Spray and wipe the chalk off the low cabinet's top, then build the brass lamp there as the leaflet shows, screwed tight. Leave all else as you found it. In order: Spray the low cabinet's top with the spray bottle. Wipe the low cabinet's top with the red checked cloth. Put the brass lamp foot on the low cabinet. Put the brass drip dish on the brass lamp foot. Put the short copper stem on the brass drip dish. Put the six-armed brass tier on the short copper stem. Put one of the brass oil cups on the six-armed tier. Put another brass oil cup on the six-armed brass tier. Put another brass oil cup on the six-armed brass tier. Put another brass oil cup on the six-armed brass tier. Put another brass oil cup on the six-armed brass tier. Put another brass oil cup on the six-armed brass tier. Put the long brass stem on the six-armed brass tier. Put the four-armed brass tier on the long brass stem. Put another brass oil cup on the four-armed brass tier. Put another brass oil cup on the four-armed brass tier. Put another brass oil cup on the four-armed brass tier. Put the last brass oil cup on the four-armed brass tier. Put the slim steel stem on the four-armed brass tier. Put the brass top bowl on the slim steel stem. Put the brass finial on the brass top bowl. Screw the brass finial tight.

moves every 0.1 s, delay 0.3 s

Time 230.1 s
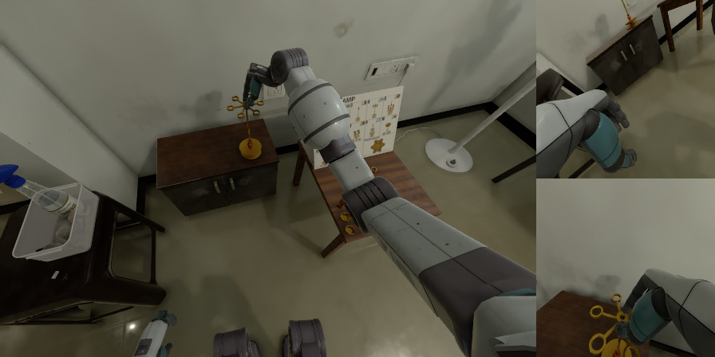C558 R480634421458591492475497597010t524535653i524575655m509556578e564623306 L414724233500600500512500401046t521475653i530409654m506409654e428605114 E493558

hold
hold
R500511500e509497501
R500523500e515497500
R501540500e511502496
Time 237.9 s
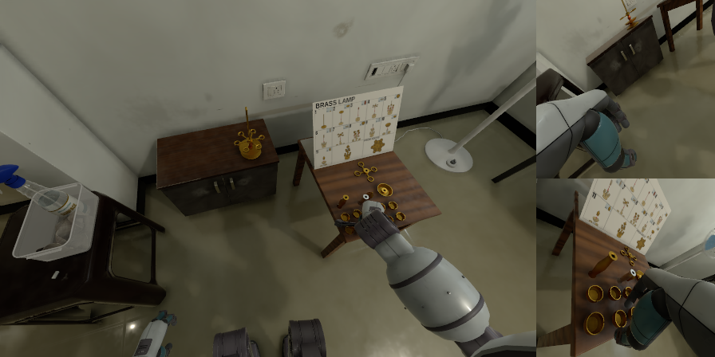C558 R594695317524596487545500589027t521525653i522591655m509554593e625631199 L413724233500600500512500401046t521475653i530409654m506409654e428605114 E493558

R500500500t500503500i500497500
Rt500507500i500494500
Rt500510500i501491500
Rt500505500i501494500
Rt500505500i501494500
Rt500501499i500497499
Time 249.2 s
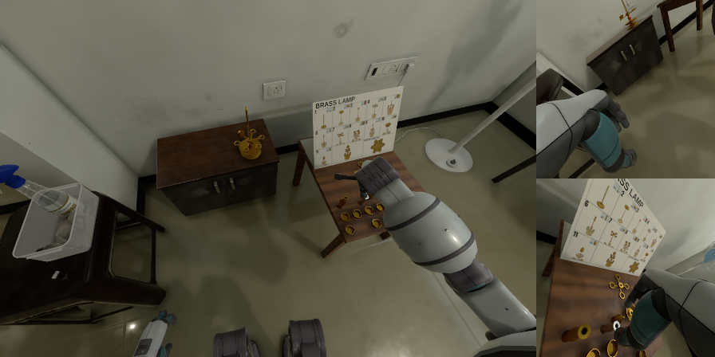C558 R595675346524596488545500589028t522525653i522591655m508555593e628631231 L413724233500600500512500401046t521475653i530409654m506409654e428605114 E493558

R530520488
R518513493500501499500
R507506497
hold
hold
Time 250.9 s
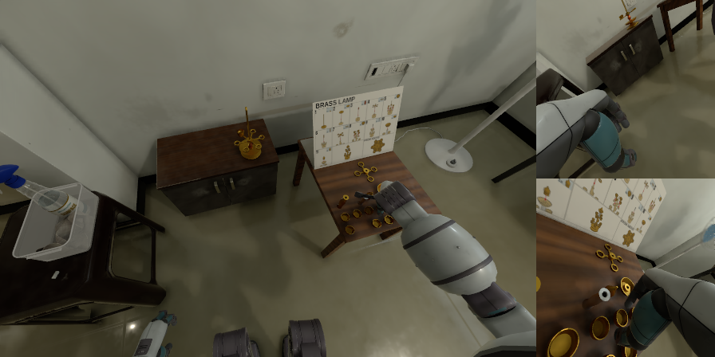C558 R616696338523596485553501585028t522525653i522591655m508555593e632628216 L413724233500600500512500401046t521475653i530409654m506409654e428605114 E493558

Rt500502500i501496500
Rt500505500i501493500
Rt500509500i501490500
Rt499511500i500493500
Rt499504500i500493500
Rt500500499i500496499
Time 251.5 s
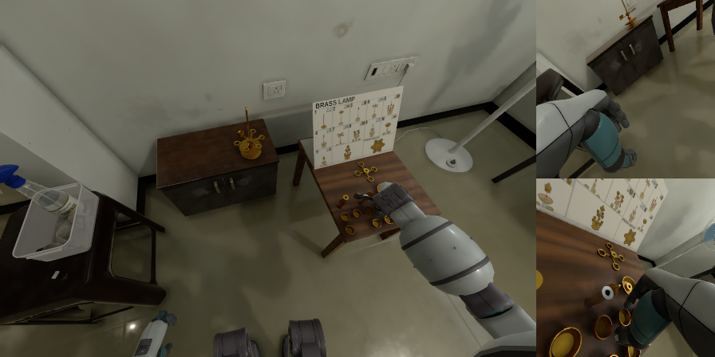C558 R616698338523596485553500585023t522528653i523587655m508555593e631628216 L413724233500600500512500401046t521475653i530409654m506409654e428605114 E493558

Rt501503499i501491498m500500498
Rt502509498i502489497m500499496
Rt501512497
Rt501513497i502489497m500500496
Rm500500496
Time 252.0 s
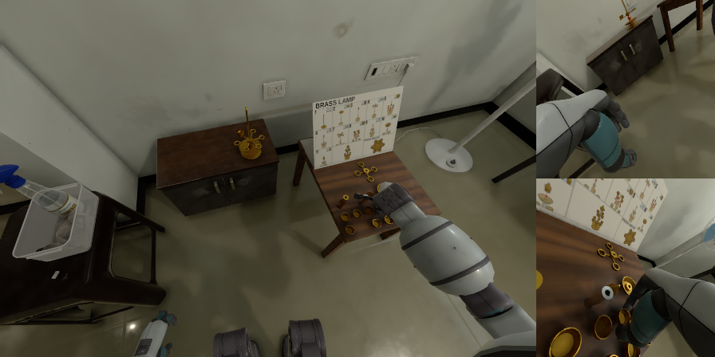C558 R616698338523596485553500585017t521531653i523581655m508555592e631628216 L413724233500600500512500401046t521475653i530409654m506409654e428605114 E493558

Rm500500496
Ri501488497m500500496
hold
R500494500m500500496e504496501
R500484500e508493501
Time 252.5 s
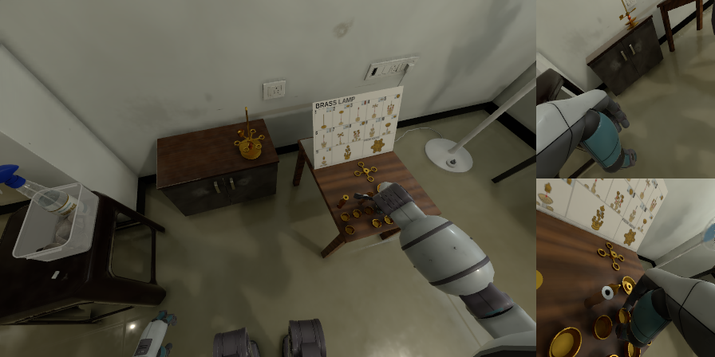C558 R616698338523596485553500585015t522533653i523581655m509554586e631628216 L413724233500600500512500401046t521475653i530409654m506409654e428605114 E493558

R498469501m500500496e511491503
R495456502500499500500
R483453507500496500500
R468459515500492500500m500501499
R454470521499489500500
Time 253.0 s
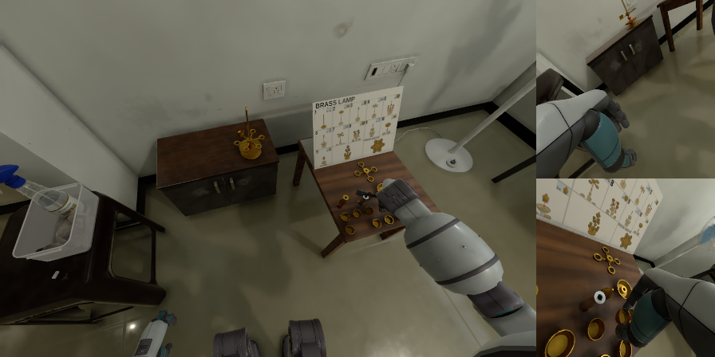C558 R616689338523596486553500585015t522533653i523581655m509554580e634626217 L413724233500600500512500401046t521475653i530409654m506409654e428605114 E493558

R449477524499488500500e490508535
R448480524500488500500
R448481524500487500500
R447482524500487501500
R446484523500487501500
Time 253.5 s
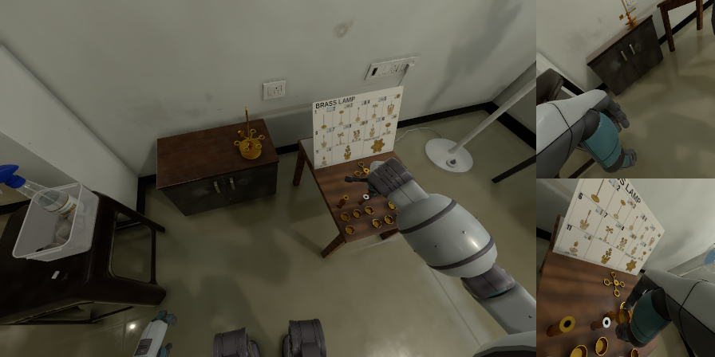C558 R597673347526596489539500592015t522533653i523581655m509555579e633627227 L413724233500600500512500401046t521475653i530409654m506409654e428605114 E493558

R445486522500487501500e478509535
R444488521500487500500e476509535
R444490520500488500500e474509534
R442494519500488501500e471509531
R442495518500488501500e470508530
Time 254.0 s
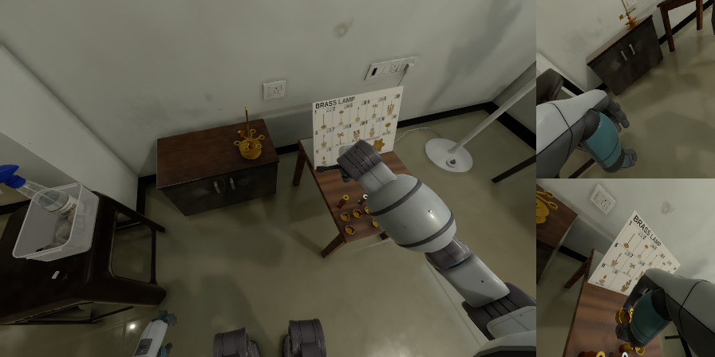C558 R571664359527596495517500599015t522533653i523581655m509555579e623632245 L413724233500600500512500401046t521475653i530409654m506409654e428605114 E493558

R442497517500487501500
R442499516500488501500
R441501515501488501500
R441503514501488501500
R441505513500488500500e468503524
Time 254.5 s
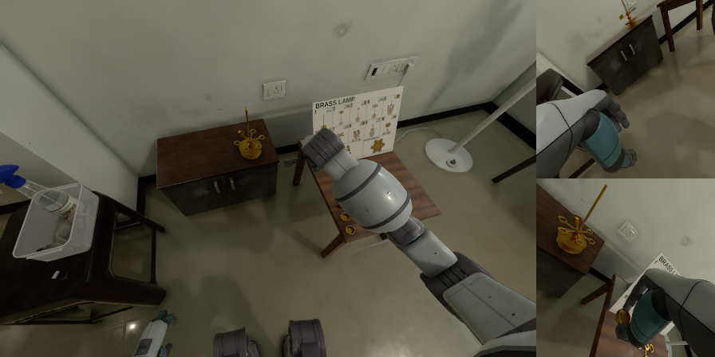C558 R542662368528596500496501600015t522533653i523581655m509555579e609636262 L413724233500600500512500401046t521475653i530409654m506409654e428605114 E493558

R441505514500488501500e467501525
R441505514500488501500e466500523
R442506514501489501500e465500521
R442506515501489501500
R444507520500490501500
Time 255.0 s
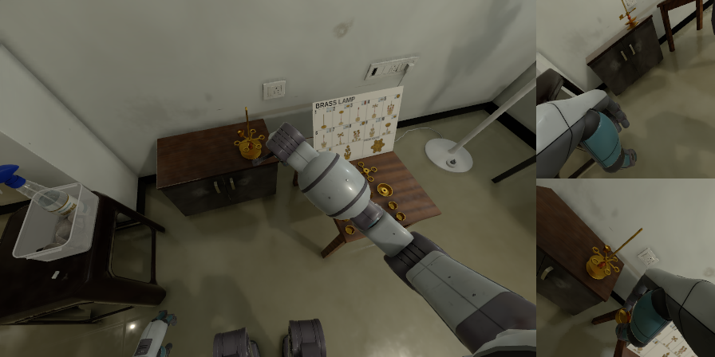C558 R512664376527596506476501597015t522533653i523581655m509555579e591638275 L413724233500600500512500401046t521475653i530409654m506409654e428605114 E493558

R449506528500491501500
R457507538501494501500
R466507547501496501500
R475506546e470483528
R484505537
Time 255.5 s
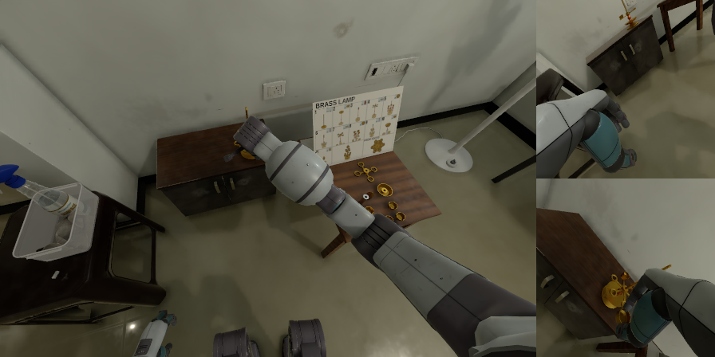C558 R485667387526596510460501592015t522533653i523581655m509555579e572637287 L414724233500600500512500401046t521475653i530409654m506409654e428605114 E493558

R491504523
R498502511
hold
R501500500
hold
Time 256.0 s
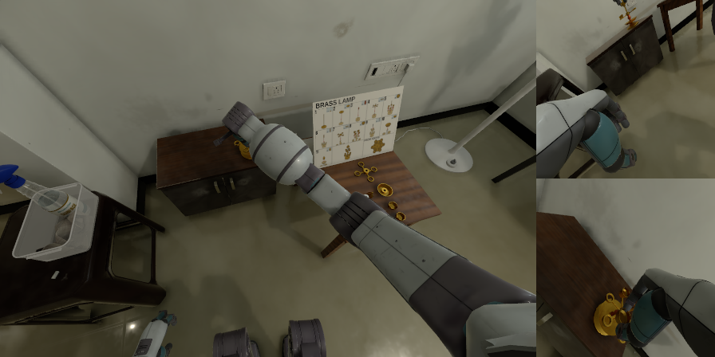C558 R475669405525596511458500591015t522533653i523581655m509555579e558630299 L414724233500600500512500401046t521475653i530409654m506409654e428605114 E493558

R500500500
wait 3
R500509500500500501500
R500519500
R500526500500500501500
R500525501
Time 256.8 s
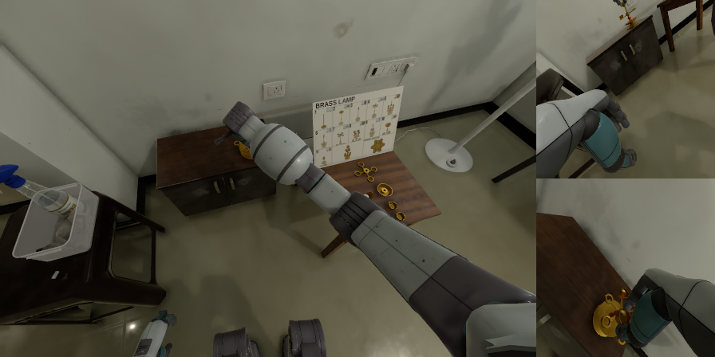C558 R475669405525596512458500591015t522533653i523581655m509555579e558630299 L413724233500600500512500401046t521475653i530409654m506409654e428605114 E493558

R500520501
R500515500
hold
R500503499
hold
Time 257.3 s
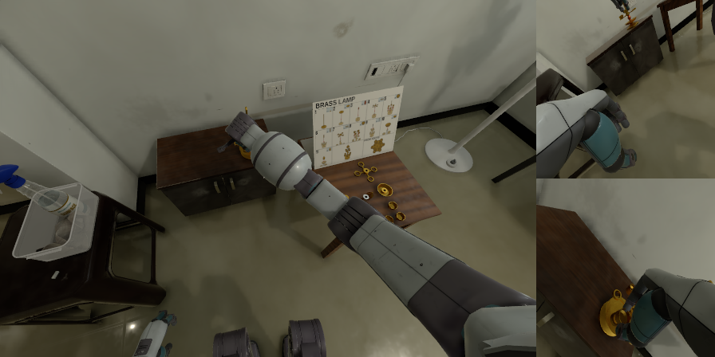C558 R475680405524596512458499591015t522533653i523581655m509555579e557632296 L413724233500600500512500401046t521475653i530409654m506409654e428605114 E493558

hold
hold
Rt500508499i502491498
Rt500503499i501497499
Rt500499500i500501500
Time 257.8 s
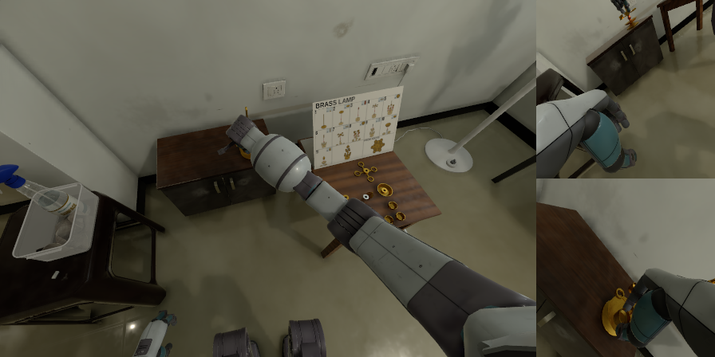C558 R475682405523597512458499591015t522533653i523581655m509555579e556632296 L413724233500600500512500401046t521475653i530409654m506409654e428605114 E493558

hold
Rt500499500i499501500
hold
Rt500497500i499503500
Rt500493500i499509500m500499504
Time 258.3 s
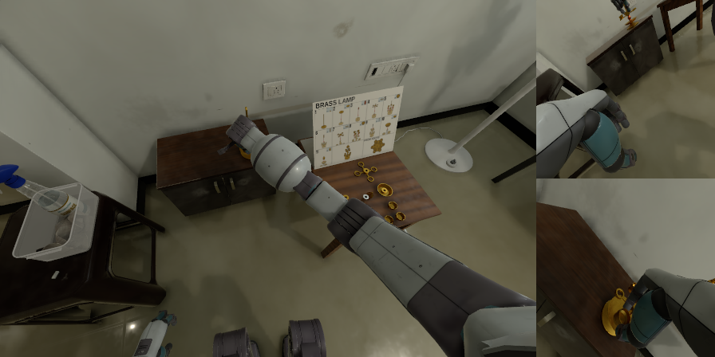C558 R475682405523597512458499591018t522531653i523582655m509555579e556632296 L413724233500600500512500401046t521475653i530409654m506409654e428605114 E493558

Rt500493500i499508499m500499508
Rt500496500m500498509
Rt500499500i500501500m500500508
Rt500501500m500500506
R500498500m500501504
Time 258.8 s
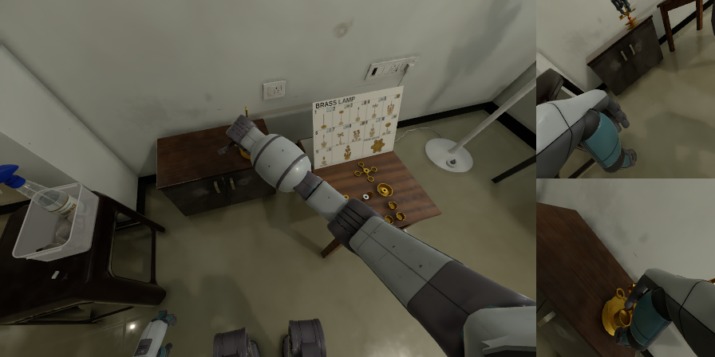C558 R475682405523597512458499591027t522525653i522590655m509554584e556632296 L413724233500600500512500401046t521475653i530409654m506409654e428605114 E493558

R500489500
R501479497
R507474484m500500501e516501497
R514477467
R521482454500501501500
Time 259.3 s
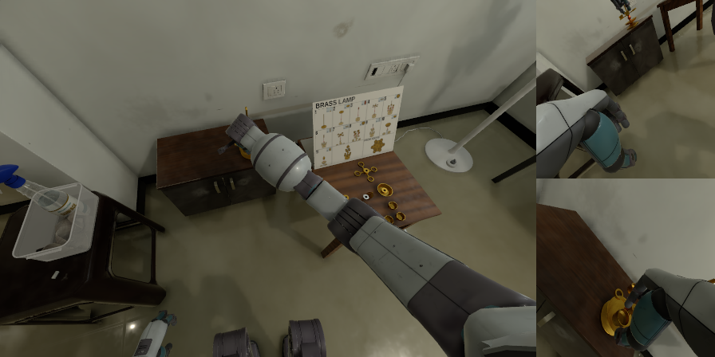C558 R475679405523596512458499591027t522525653i522591655m509554592e557632296 L413724233500600500512500401046t521475653i530409654m506409654e428605114 E493558

R526487449499502502500t500499500
R534493451498504504500e540516465
R541498455498507506500e543514462
R548502460497510508500e545512458
R551505462497511510500
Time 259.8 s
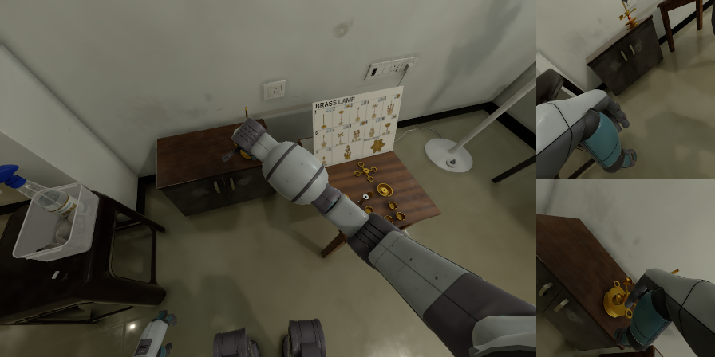C558 R484670386521597512459498591027t522525653i522591655m509554593e569637287 L413724233500600500512500401046t521475653i530409654m506409654e428605114 E493558

R553506465497512511500
R553507465497512511500
R553507466497512511500
R553507465497512510500e541498447
R552508465498513509500e539495445
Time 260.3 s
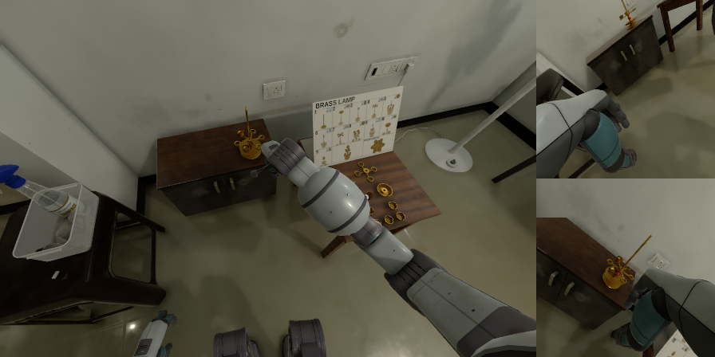C558 R507671367506600506476495597028t522524653i522591655m509554593e591643265 L413724233500600500512500401046t521475653i530409654m506409654e428605114 E493558

R551508465499514509500e536492443
R551508465499515508500
R551508465499515507500
R551509465499516506500
R550509464500516506500
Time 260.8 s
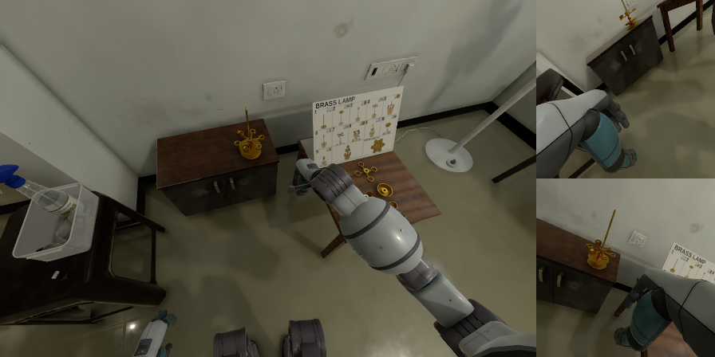C558 R532674349489599504499496600028t522524653i522591655m509554593e611642237 L413724233500600500512500401046t521475653i530409654m506409654e428605114 E493558

R550509464500517505500
R550509464500518504500e509483439
R550510464500518504500
R550511465500517504500
R548513465500516504500
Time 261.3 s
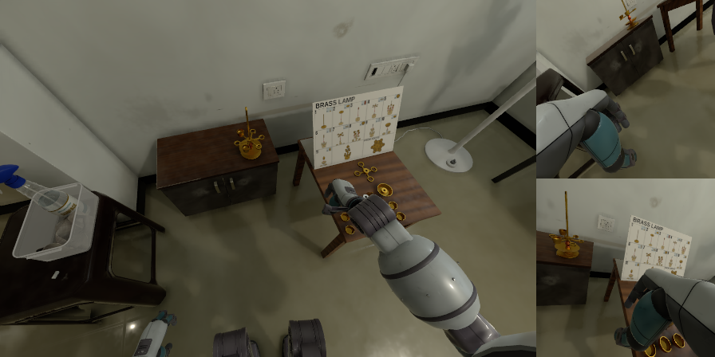C558 R556678331480598508527498596028t522524653i522591655m509554593e621635206 L413724233500600500512500401046t521475653i530409654m506409654e428605114 E493558

R546514467500513503500
R537514473500509501500
R526512481
R513508490e503492489
Re503496497
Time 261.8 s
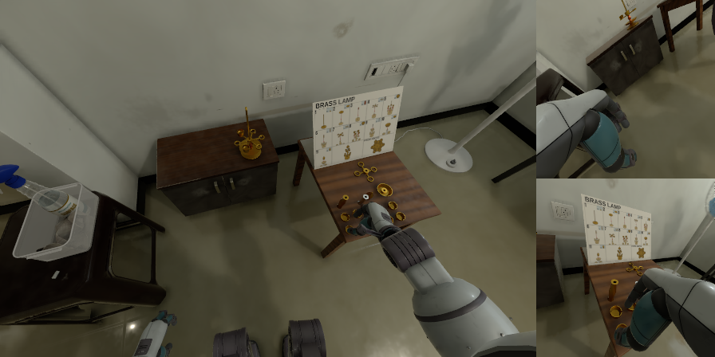C558 R580683314476596514551500586028t522524653i522591655m509554593e622625178 L414724233500600500512500401046t521475653i530409654m506409654e428605114 E493558

hold
hold
hold
hold
R495507503
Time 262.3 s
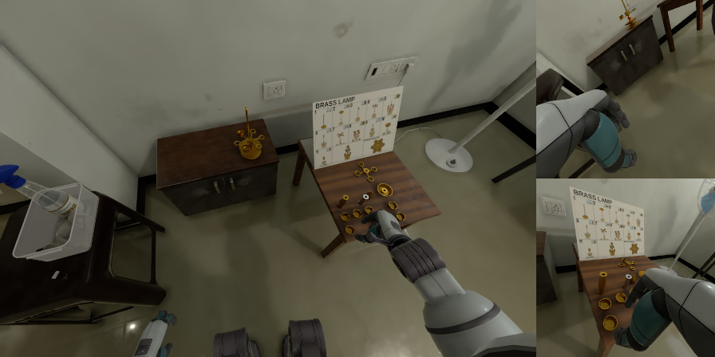C558 R585686311476596515553500585028t522524653i522591655m509554593e622621171 L413724233500600500512500401046t521475653i530409654m506409654e428605114 E493558

R491515505
R488522507
R489523507
R492521505
R496517502e494505502
R499510500
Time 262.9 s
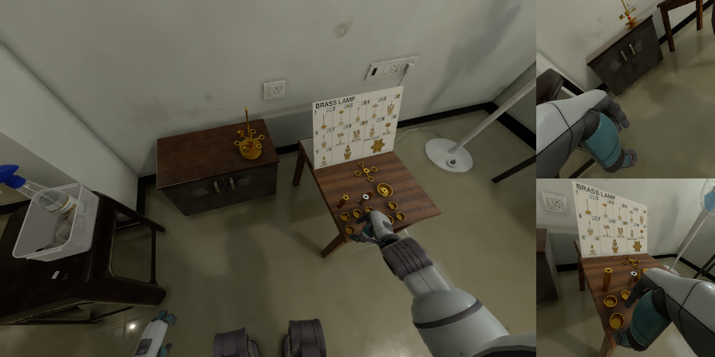C558 R582692313477596514553500585028t522524653i522591655m509554593e619625173 L413724233500600500512500401046t521475653i530409654m506409654e428605114 E493558

hold
hold
Rt500501500i500497500
Rt500505500i501494500
Rt500508500i501491500
Rt500511500i501494500
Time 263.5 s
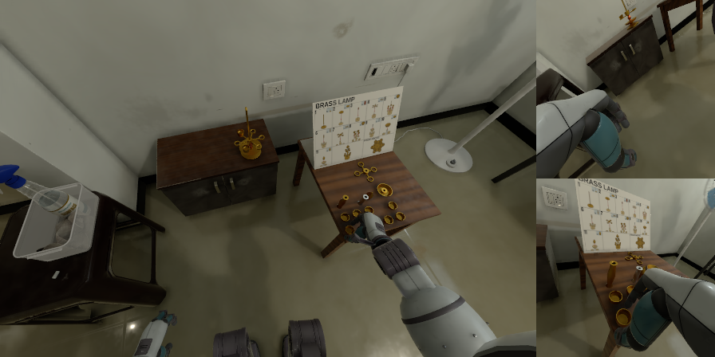C558 R580698314477596514553500585028t522524653i522591655m509554593e615628174 L413724233500600500512500401046t521475653i530409654m506409654e428606114 E493558

Rt500509500i501494500
Rt500498500i500499500
Rt500500499i500494498m500500499
Rt500505498i501490497m500500496
Rt501510498i502489497
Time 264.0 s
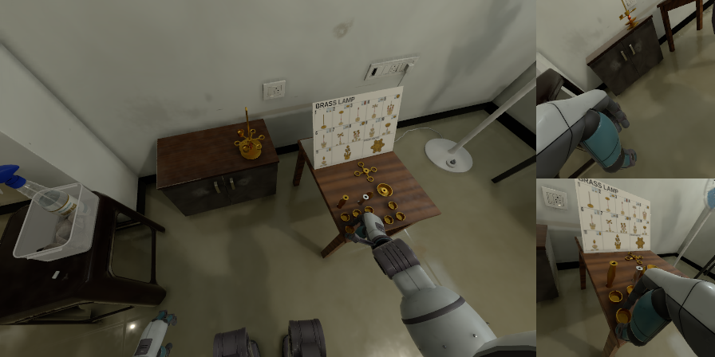C558 R580698314477596514553500585015t522533653i523584655m509554593e615628174 L413724233500600500512500401046t521475653i530409654m506409654e428606114 E493558

Rt501511498i501491498m500500496
Rm500500496
Ri501491498m500500496
Rm500500496
Rm500500496
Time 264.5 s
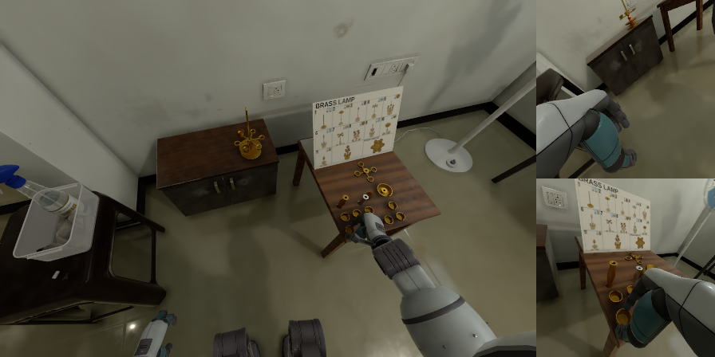C558 R580698314477596514553500585015t522532653i523581654m509554588e615628174 L413724233500600500512500401046t521475653i530409654m506409654e428606114 E493558

R500494500
R501485500m500500496
R499473503
R494463508500498500500
R485462518500496500500m500501498e515502524
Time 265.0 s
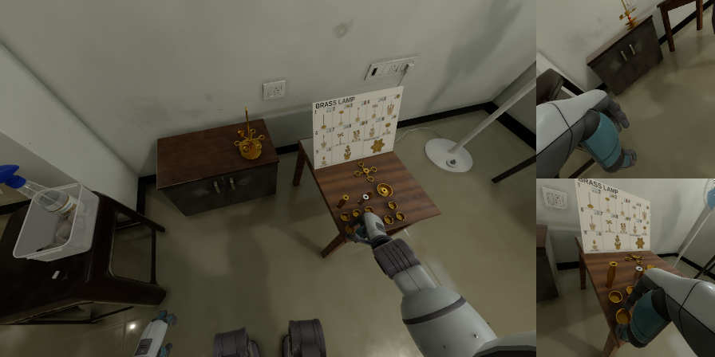C558 R580697313476596514553500585015t522532653i523581654m509554582e615628174 L413724233500600500512500401046t521475653i530409654m506409654e428606114 E493558

R475470530500493500500e514509541
R468480539500491500500e508516553
R465484543500491500500e503518558
R465486544500491501500e499517559
R465486544500490501500
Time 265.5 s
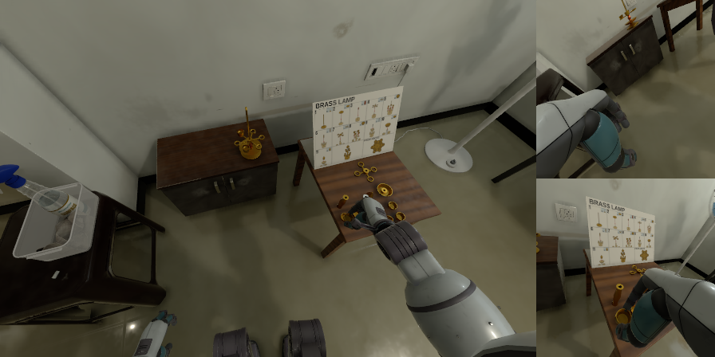C558 R573681322476596513547500588016t522532653i523581654m509555579e621628183 L413724233500600500512500401046t521475653i530409654m506409654e428605114 E493558

R465487544500490501500
R465487544500490500500
R465488544500490500500
R466489545500489500500
R466491546500489501500
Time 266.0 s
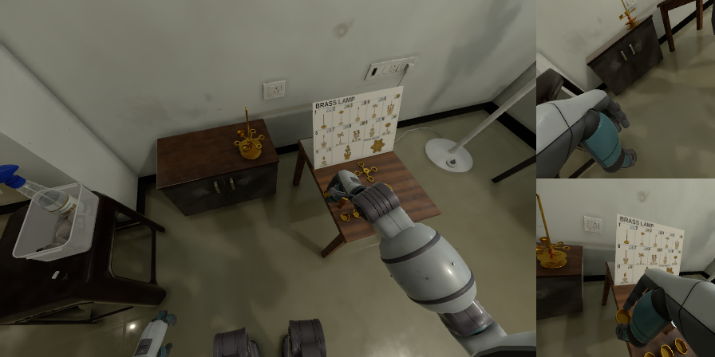C558 R556674344474596509532500595016t522532653i523581654m509555578e620636211 L413724233500600500512500401046t521475653i530409654m506409654e428605114 E493558

R467491546501489501500e485501556
R467493546501490501500e484499554
R468494547501489501500
R467495548500489501500
R468496549500489500500
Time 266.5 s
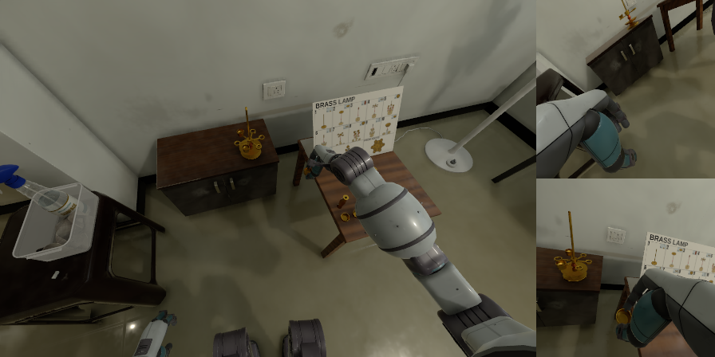C558 R539670366473596503514500599016t522532653i523581654m509555578e613640240 L413724233500600500512500401046t521475653i530409654m506409654e428605114 E493558

R468497548501489500500
R469497548501488501500
R467498547501489501500
R465499546501490501500
R459503539501491500500
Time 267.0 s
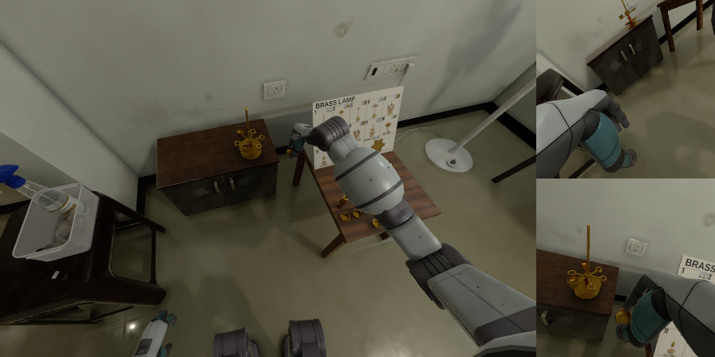C558 R523668390473596498495501600016t522532653i523581654m509555578e602637268 L414724233500600500512500401046t521475653i530409654m506409654e428605114 E493558

R455505531501493500500
R456506519501496500500
R465506509
R478505503
R490503500500500501500
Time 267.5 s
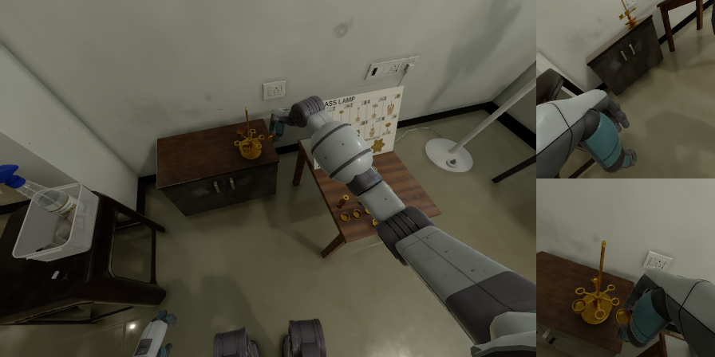C558 R504668410473596494479501598016t522532653i523581654m509555578e586631290 L413724233500600500512500401046t521475653i530409654m506409654e428605114 E493558

R497501500
hold
hold
hold
R493508498
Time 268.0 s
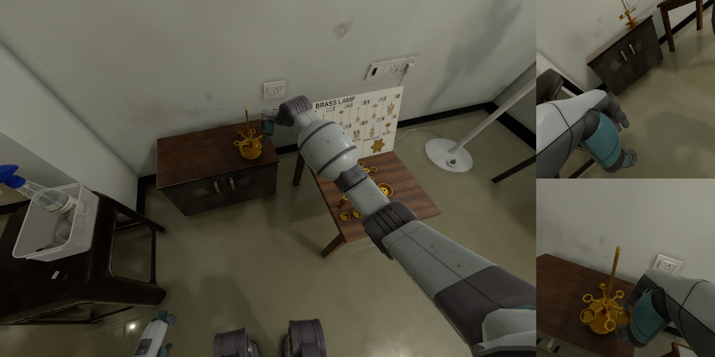C558 R496670411473596493478500598016t522532653i523581654m509555578e578631293 L413724233500600500512500401046t521475653i530409654m506409654e428605114 E493558

R486516497499500501500
R485524497
R491525499
R495523499
R498516499
R500508500
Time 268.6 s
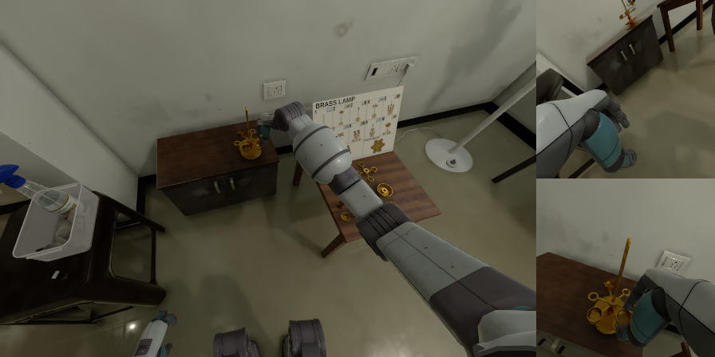C558 R491676410472596492478501598016t522532653i523581654m509555578e575632293 L414724233500600500512500401046t521475653i530409654m506409654e428605114 E493558

hold
hold
hold
R500496500
R501493500
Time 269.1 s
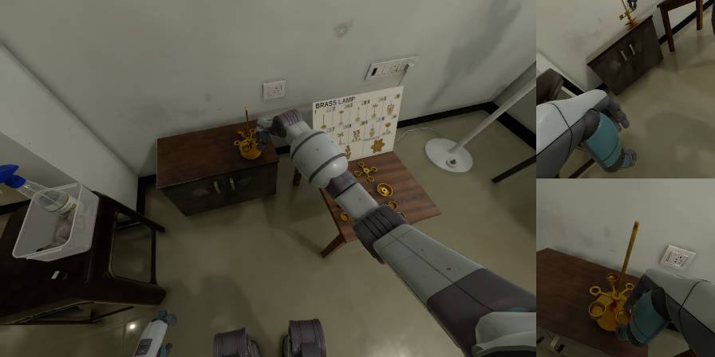C558 R490682410472596493478501598016t522532653i523581654m509555578e573634291 L413724233500600500512500401046t521475653i530409654m506409654e428605114 E493558

R501495500
R501502500
R500507500
R500508500e502499501
hold
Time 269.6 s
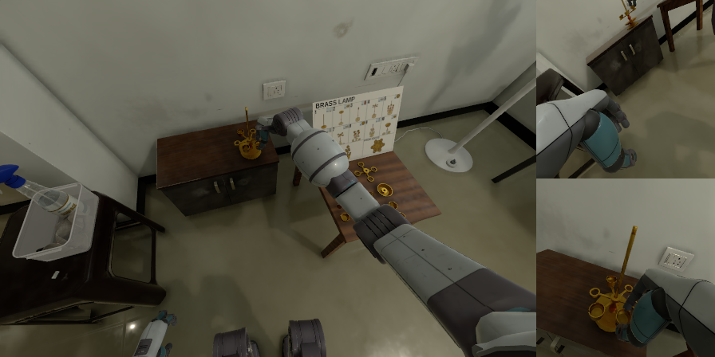C558 R491680410472596493478501598016t522532653i523581654m509555578e573633291 L413724233500600500512500401046t521475653i530409654m506409654e428605114 E493558

hold
hold
hold
Rt501508499i501493499
Rt500503500i500498500
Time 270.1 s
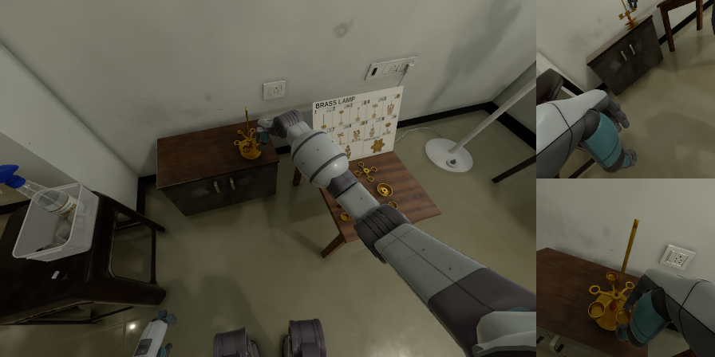C558 R491683410472596493478501598016t522532653i523581654m509555578e573633292 L413724233500600500512500401046t521475653i530409654m506409654e428605114 E493558

Rt500499500i500501500
hold
Rt500499500
Rt500499500i500501500
Rt500497500i499503500
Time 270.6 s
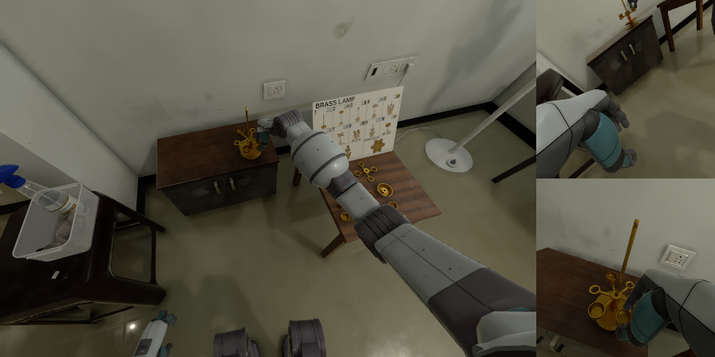C558 R491683410472596493478501598018t522531653i523582655m509555578e573633292 L413724233500600500512500401046t521475653i530409654m506409654e428605114 E493558

Rt500494500i499507500m500499504
Rt500495500i499507500m500500507
Rt500497500m500501509
Rm500500508
Rm500500507
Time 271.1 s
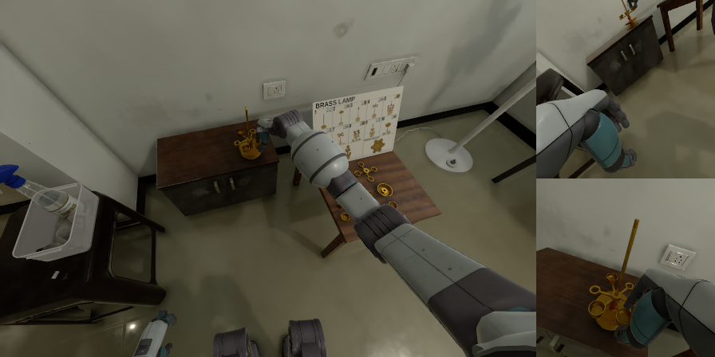C558 R491683410472596493478501598024t521527653i522587655m509555580e573633292 L413724233500600500512500401046t521475653i530409654m506409654e428605114 E493558

R500499500m500499505
R500490500
R503479500
R516472500
R531473497i500501500
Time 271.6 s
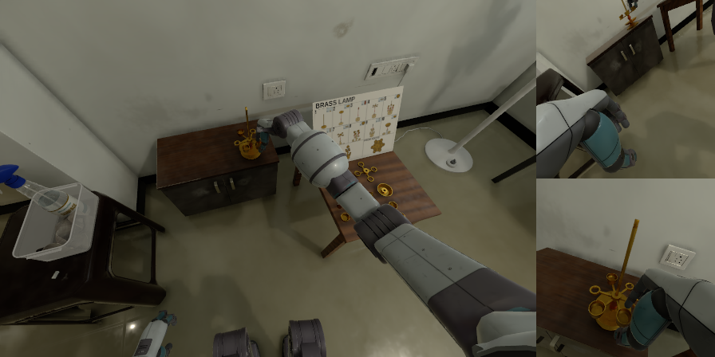C558 R491682410472596493478501598027t521525653i522590655m509554592e573633292 L413724233500600500512500401046t521475653i530409654m506409654e428605114 E493558

R545478491500502500500
R551484483500504501500
R552492474500506501500
R551496468500508502500
R548499463501509502500
